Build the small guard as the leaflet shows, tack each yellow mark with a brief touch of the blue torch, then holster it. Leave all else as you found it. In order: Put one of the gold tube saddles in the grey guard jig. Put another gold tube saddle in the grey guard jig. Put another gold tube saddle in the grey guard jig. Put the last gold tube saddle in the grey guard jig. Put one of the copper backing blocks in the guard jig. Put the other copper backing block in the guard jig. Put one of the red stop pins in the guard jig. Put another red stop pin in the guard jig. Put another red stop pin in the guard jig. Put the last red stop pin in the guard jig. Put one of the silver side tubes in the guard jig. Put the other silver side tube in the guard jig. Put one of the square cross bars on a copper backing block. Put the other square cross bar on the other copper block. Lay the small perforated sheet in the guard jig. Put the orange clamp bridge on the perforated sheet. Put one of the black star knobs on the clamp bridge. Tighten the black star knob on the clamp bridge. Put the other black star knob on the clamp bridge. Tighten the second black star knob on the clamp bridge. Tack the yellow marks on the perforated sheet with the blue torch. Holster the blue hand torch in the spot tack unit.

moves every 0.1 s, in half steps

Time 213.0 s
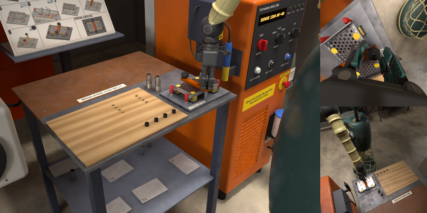C531 R547642533500600501492501400045e600483497

R498498499500424500500
R502498501501404498500e555516551
R502500501501394498500
R500500500500388500500e573532570
R499500497500384500500e580540575
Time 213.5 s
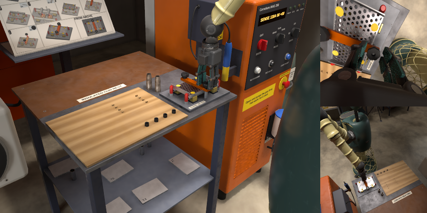C531 R547642533500600500579500438045e615487510

R501500498500384500500e578546574
R500500500500386500500e574552573
R497500501502386501500e570558571
R498500499502384501500e565562568
R501500498501386498500e560564562
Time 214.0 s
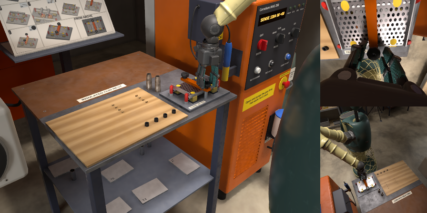C531 R547642533499600500590501544045e636502530

R500500500501390498500
R498500499500390500500e546562550
R499500497500392500500e544562546
R501500498500394500500e535558538
R500500500502396501500e527554532
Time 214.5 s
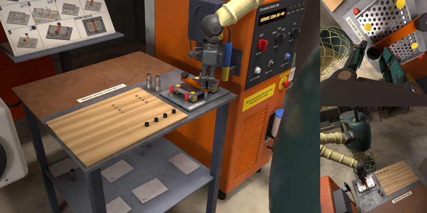C531 R547642533499600499507501600045e648519543

R498500499502396501500e525550531
R499500497501394498500e520548528
R500500500501396498500
R498500499500404500500e521552526
R499500497500414500500e523554527
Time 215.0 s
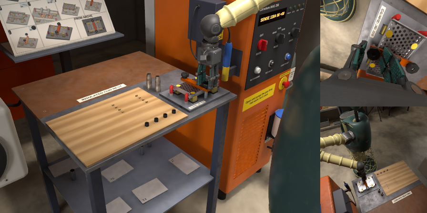C531 R547642533500600499422501562045e655533551

R501500498502418501500
R500500500502414501500e511528512
R498498499500406500500
R501500498501400498500e507528512
R500502500500400500500
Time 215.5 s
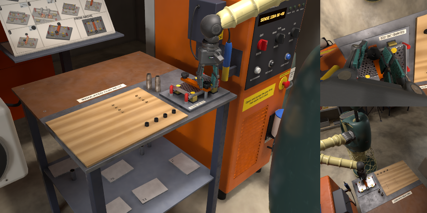C531 R547642533501600500403500477045e658542555

R500500500500398500500e508526510
R499498497502400501500
R499500497503400499500e504522508
R498500499501398498500
R500500500500400500460
